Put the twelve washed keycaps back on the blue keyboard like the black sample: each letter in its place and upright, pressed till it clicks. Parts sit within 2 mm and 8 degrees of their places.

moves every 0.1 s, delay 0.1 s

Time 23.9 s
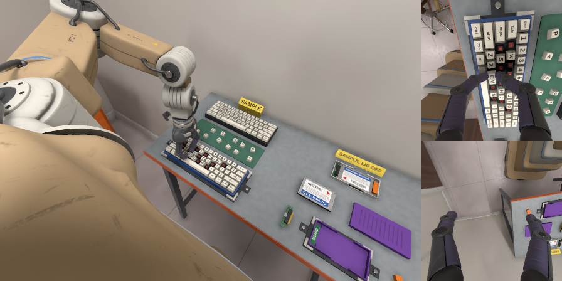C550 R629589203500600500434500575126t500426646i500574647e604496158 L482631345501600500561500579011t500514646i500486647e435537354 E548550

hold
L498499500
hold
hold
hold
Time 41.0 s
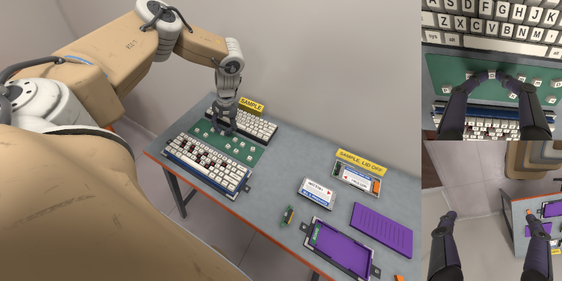C550 R629588202500600500434500575126t500426646i500574647e603495158 L513638376500600500590500456011t500514646i500487648e471539355 E548550

L494476491500490499500
L487469483500479500500
L481475473500467500500
L476485466499458500500
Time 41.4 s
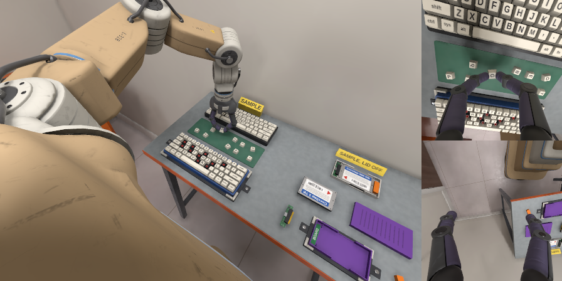C550 R629588202500600500434500575126t500426646i500574647e603495158 L510628372501600501597500475011t500515646i500488646e462534356 E548550

L472494462499452500500
L471498460499449500500
Re502500503 L472500461499451500500e477503499
L474500463499453501500e483498499
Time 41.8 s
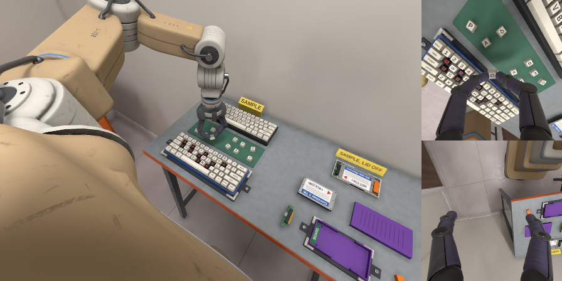C550 R629588202500600500434500575126t500426646i500574647e603495158 L499626356501600501591499541011t500515646i500488646e448535356 E548550

L479502470499462501500e489498499
L483504476499470500500e491500499
L490505486499483500500
L496503495
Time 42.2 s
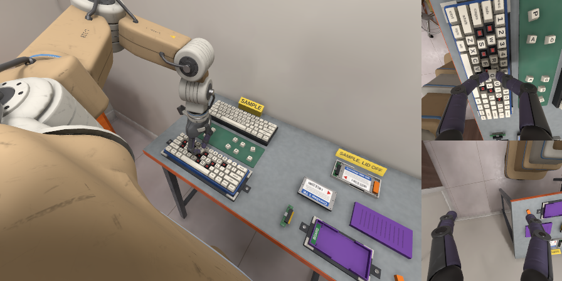C550 R629588203500600500434500575126t500426646i500574647e604496158 L491628345501600501560499580011t500515646i500488646e444535356 E548550

hold
L500500500
L500499499500500500500
hold
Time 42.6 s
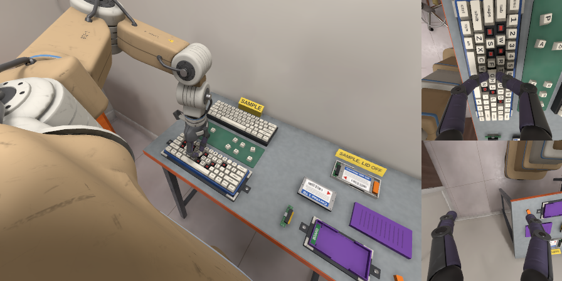C550 R629588203500600500434500575126t500426646i500574647e604496158 L491629345500600500559500581011t500515646i500488646e444536356 E548550

hold
L499501499
L499504499500499500500
L499503499
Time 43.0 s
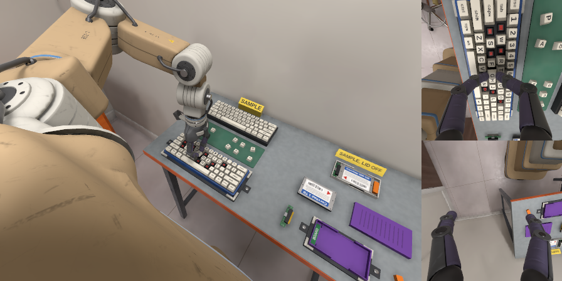C550 R629588203500600500434500575126t500426646i500574647e604496158 L491630345500600500559500581011t500515646i500488646e445537356 E548550

hold
hold
Li500501500
L499498499t500499500
Lt500501500i500499500
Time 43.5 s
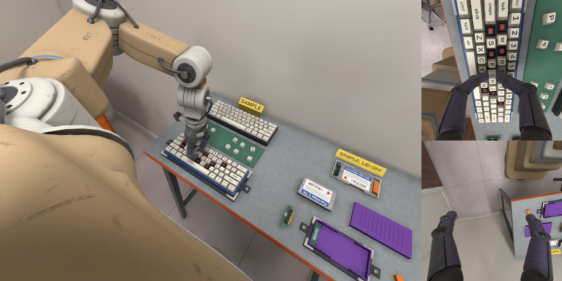C550 R629588203500600500434500575126t500426646i500574647e604496158 L491630344500600500558500582011t500515646i500487647e445537356 E548550

Lt500504500i500497500
Lt500504500i500496500
Lt500502500i500496500
Li500497500
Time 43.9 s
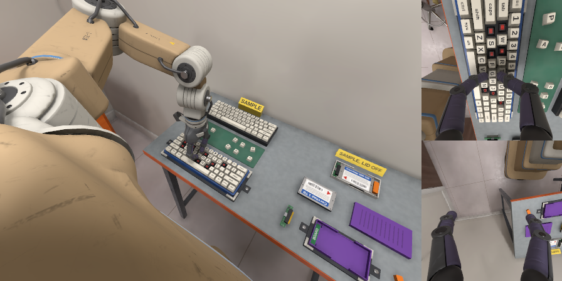C550 R629588203500600500434500575126t500426646i500574647e604496158 L491630344500600500558500582018t500519646i500484647e445537356 E548550

hold
L499498500t500495500i500505500
hold
L500497500t500495500i500506500
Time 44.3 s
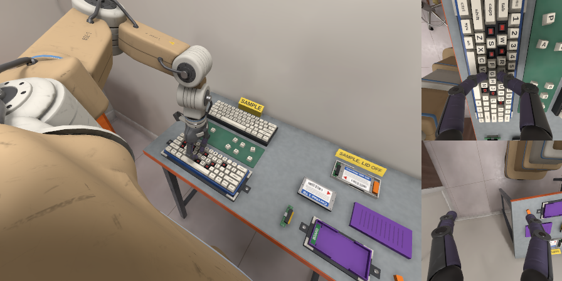C550 R629588203500600500434500575126t500426646i500574647e604496158 L491630345500600500558500582013t500515646i500486647e445537356 E548550

L500497500500501500500t500495500i500506500
L500497500t500495500i500506500
Lt500495500i500506500
L499499499t500495500i500505500
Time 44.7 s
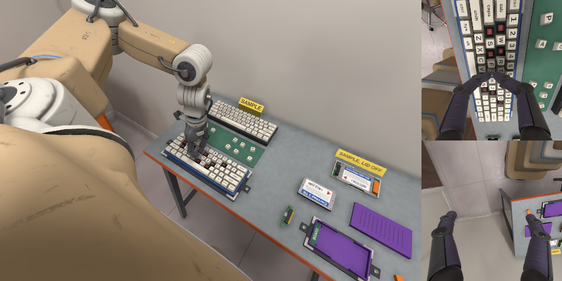C550 R629588203500600500434500575126t500426646i500574647e604496158 L491629345500600500559500581000t500509646i500492647e445536356 E548550

L499501499t500499500i500502499
L499502499t500493497i500511495
L499504499t500485493i500523488
L499506499t500484491i500525486
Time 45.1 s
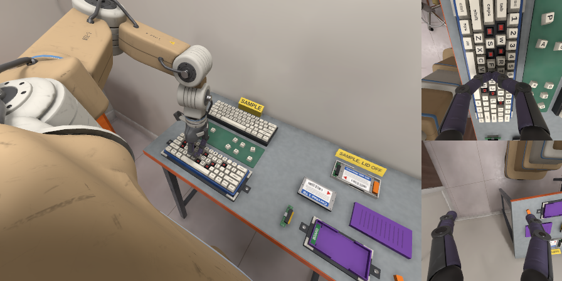C550 R629588203500600500434500575126t500426646i500574647e604496158 L491630345500600500559500581000t500507646i500495646e445537356 E548550

L499508500t500491496i500514494
L500510500
L500510500t500483491i500524487
Lt500477487i500531480
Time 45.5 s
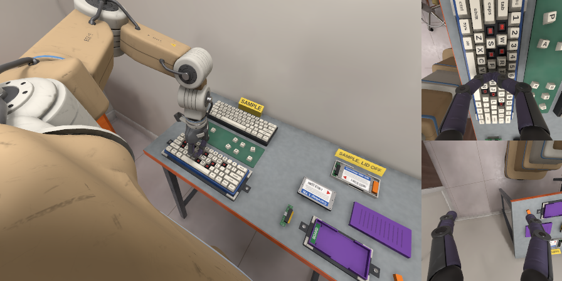C550 R629588203500600500434500575126t500426646i500574647e604496159 L491631345500600501559500581000t500507646i500496645e446537357 E548550

hold
L499509500
L499507500i500530481
L499496500t500486492i500521488
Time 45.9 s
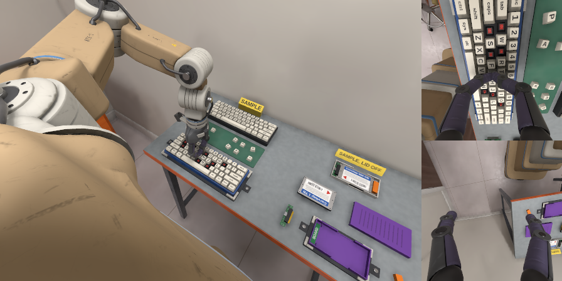C550 R629588203500600500434500575126t500426646i500574647e604496159 L491631345500600501559500581000t500506645i500496644e446537357 E548550

L501485501t500502498i500500498
L511484508t500513500i500486501
L523490515500502500500t500513501i500484502
L536496523500503500500
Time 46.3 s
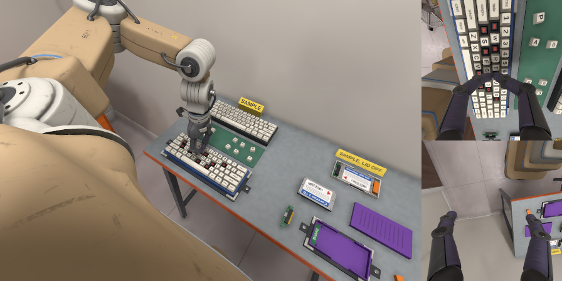C550 R629588203500600500434500575126t500426646i500574647e604496158 L496627348500600500559500581014t500517645i500487645e449535356 E548550

L546498530500504500500
L550503533500504500500e551498498
L550509533501504499500
L541516528501504499500
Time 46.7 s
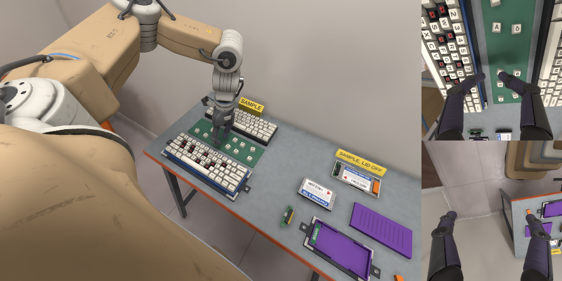C550 R629588203500600500434500575126t500426646i500574647e603496158 L516628361500600499564501577024t500520646i500480647e468535355 E548550

L532520521501503499500
L517516512
L505509504
L499503501
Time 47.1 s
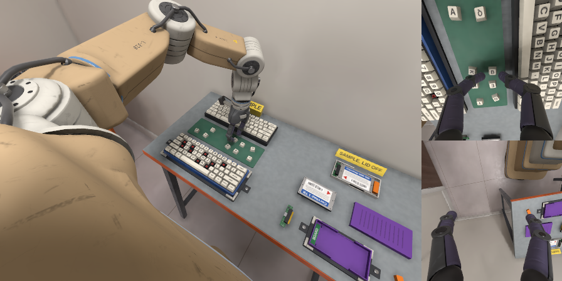C550 R629588202500600500434500575126t500426646i500574647e603496158 L525635367500600500566500575024t500520646i500480647e479539352 E548550

hold
hold
hold
L499504499500501500500t500495500i500505500
L499509499
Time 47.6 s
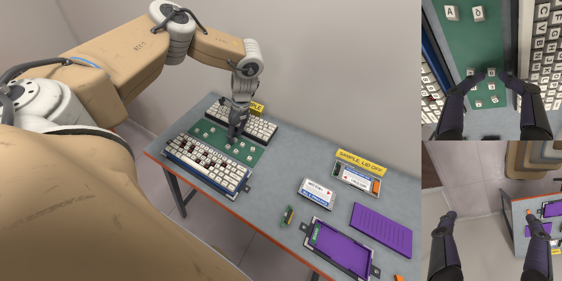C550 R629588202500600500434500575126t500426646i500574647e603496158 L525635367500600500566500575024t500520646i500480647e479540352 E548550

L499507499t500495500i500505500
Lt500495500i500505500
L499499499t500495500i500505500
Lt500495500i500506500
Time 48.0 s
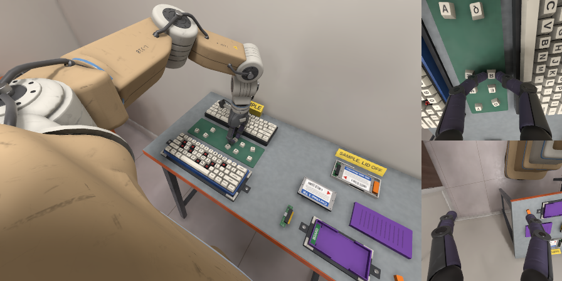C550 R629588202500600500434500575126t500426646i500574647e603496158 L525638367500600500566500575012t500514646i500485647e480541352 E548550

L499494500t500499499i500503498
L498487499500502500500i500503498
L490476492500511500500
L480469484500522500500
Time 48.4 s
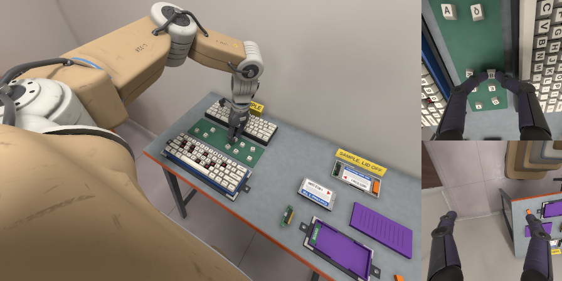C550 R629588202500600500434500575126t500426646i500574647e603496158 L524635367500600500568500573011t500514646i500486647e477538353 E548550

L470474476500534500500
L462485471500543500500
L458494467500550501500e466490504
L455498465499553501500e467491502
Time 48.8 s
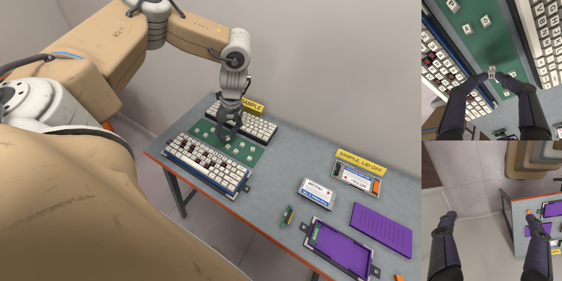C550 R629588202500600500434500575126t500426646i500574647e603496158 L512626357501600501595499530011t500514646i500486646e462531356 E548550

L456499465499552501500
L459500467499548500500
L466502472499540501500
L474504479499531501500
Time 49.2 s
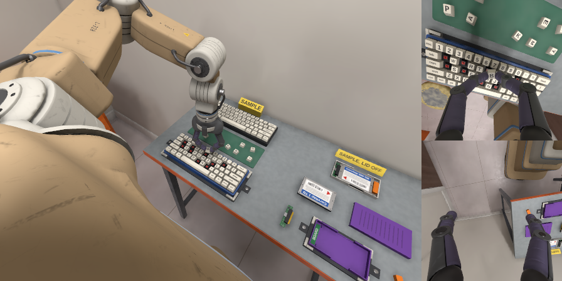C550 R629588203500600500434500575126t500426646i500574647e604496158 L495627343501600500592499461011t500514646i500486646e449531356 E548550

L485505489500517501500
L495504496500506500500
L499502499
hold
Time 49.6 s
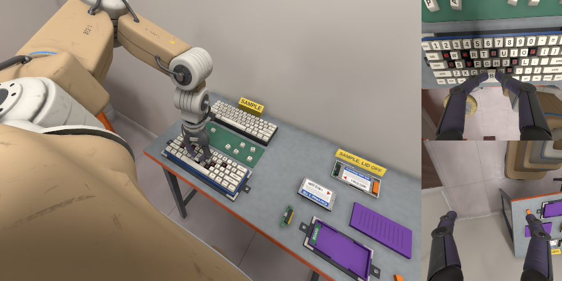C550 R629588203500600500434500575126t500426646i500574647e604496158 L490629340500600501581500441011t500514646i500486646e447532356 E548550

hold
hold
L499501499500499500500
L499503499
L499503499500499500500
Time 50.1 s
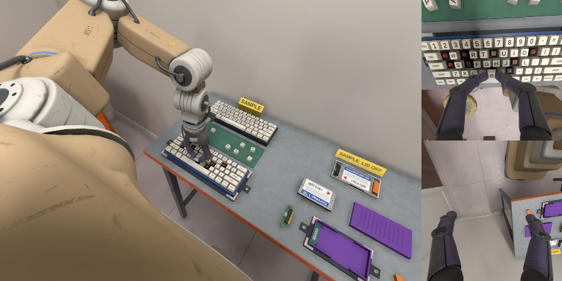C550 R629588203500600500434500575126t500426646i500574647e604496158 L490630339500600500582500442011t500514646i500486646e447533356 E548550

hold
hold
hold
L500498500t500499500i500501500
Lt500499500i500501500
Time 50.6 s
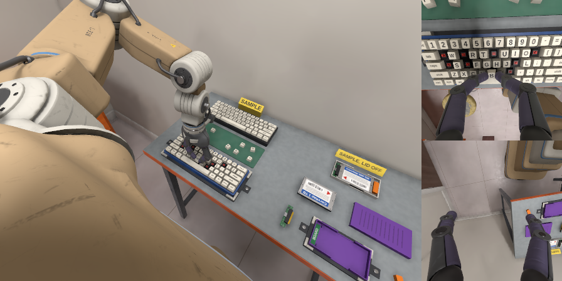C550 R629588203500600500434500575126t500426646i500574647e604496158 L490630340500600500582500443011t500514646i500486647e447533356 E548550

Lt500502500i500498500
L499498499t500504500i500496500
Lt500504500
hold
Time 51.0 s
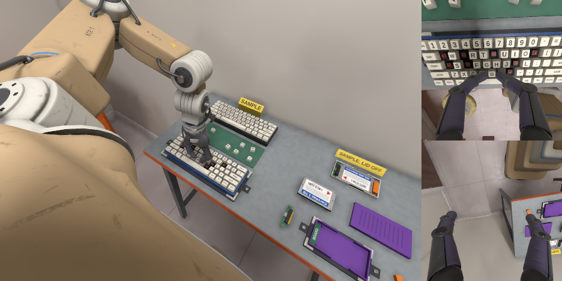C550 R629588203500600500434500575126t500426646i500574647e604496158 L490630340500600500582500443018t500517646i500483647e447533356 E548550

hold
Lt500501500
Lt500495500i500505500
L499498499
L500497499500501500500t500495500i500506500
L500497499t500495500i500506500
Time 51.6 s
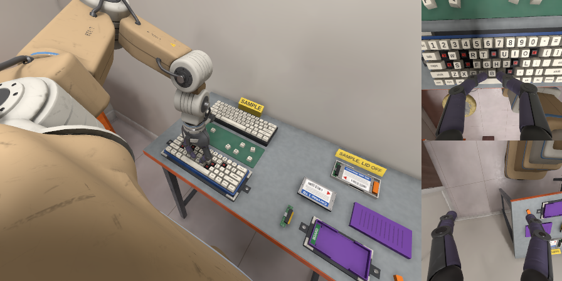C550 R629588203500600500434500575126t500426646i500574647e604496158 L490630339500600500582500443012t500514646i500486647e447533356 E548550

L499497500t500495500i500506500
L499498500t500495500i500506500
L499499499t500495500i500506500
L499501499t500496499i500505498
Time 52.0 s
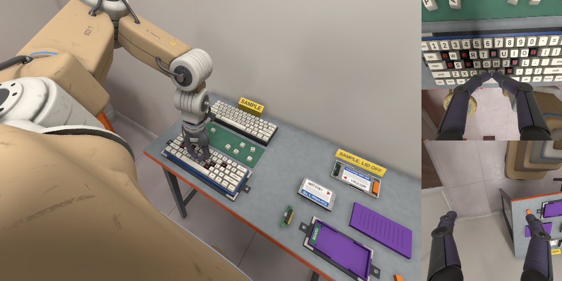C550 R629588203500600500434500575126t500426646i500574647e604496158 L490629340500600500581500442000t500508646i500493647e447533356 E548550

L499502499t500489495i500516492
L499505500t500487494i500520490
L499506499t500494497i500509496
L499508499t500493497i500510496
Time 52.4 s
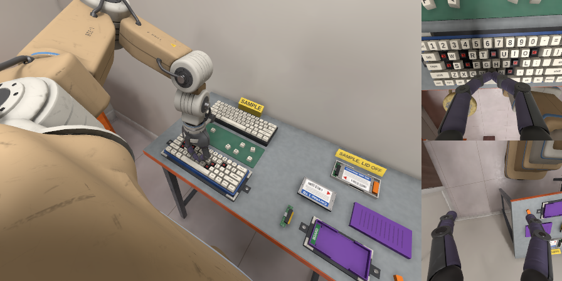C550 R629588203500600500434500575126t500426646i500574647e604496158 L490631340500600500581500442000t500506646i500495646e448533356 E548550

L499511499t500484492i500522488e501511501
Lt500477486i500533479
hold
L499509500i500532481
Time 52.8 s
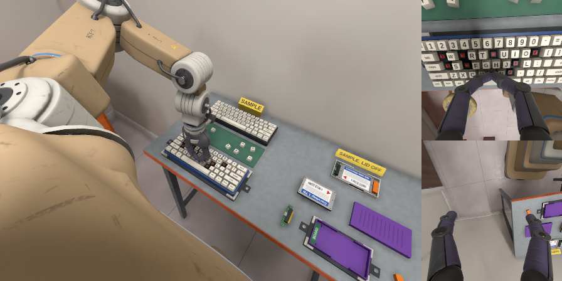C550 R629588203500600500434500575126t500426646i500574647e604496159 L490631340500600501581500442000t500505645i500495644e448535357 E548550

Lt500478487
L498506500t500478488
L498496500t500486492i500522488
L500485501t500502498i500501498
L509484505t500514501i500487501
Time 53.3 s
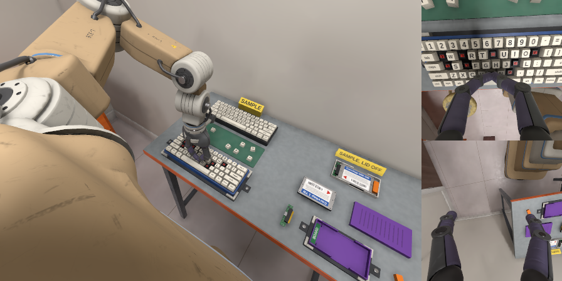C550 R629588203500600500434500575126t500426646i500574647e604496158 L490630340500600500581500442000t500506645i500495645e447533356 E548550

L520490510t500514501i500485502
L533496517
L543498522
L548498525
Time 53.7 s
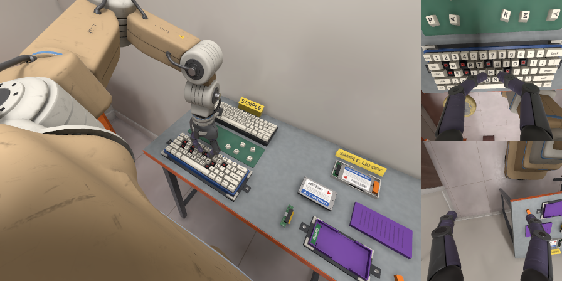C550 R629588203500600500434500575126t500426646i500574647e604496158 L501626345500600500581500442022t500520646i500482647e457532357 E548550

L549499526
L548503526e547501492
L546509525501499499500
L537516520
